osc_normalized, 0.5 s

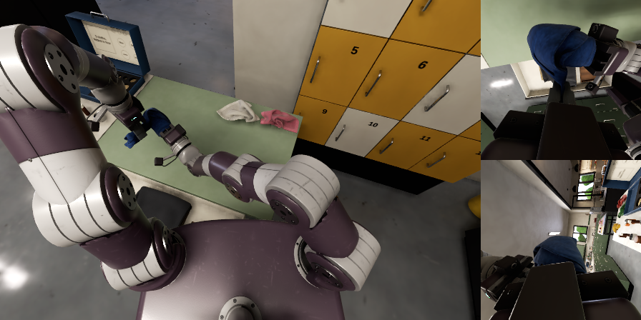R 490 293 518, 62 69 37, 34 18 -92, 9. L 414 312 530, 1 -1 -100, -66 -75 0, 8. Base. Head 0 60. Camera 9 2 1067, 50 0 -87, 0 -100 0

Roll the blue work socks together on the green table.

[0.000, 0.000, 0.000, 0.000, 0.000, 0.000, 0.99, 0.003, 0.003, -0.018, 0.000, 0.000, 0.000, 0.24, 0.000, 0.000, 0.000, 0.000, 0.000]
